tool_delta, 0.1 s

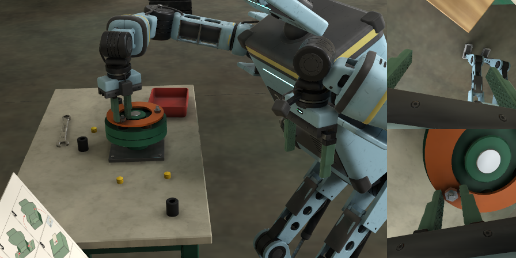R -212 681 1482, 0 100 1, 83 0 56, 25. L 216 567 1020, 0 100 0, -43 0 90, 110. Base. Camera 817, -1 44 90, 100 2 0

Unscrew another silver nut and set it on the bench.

R500500500500500506500 L500500500
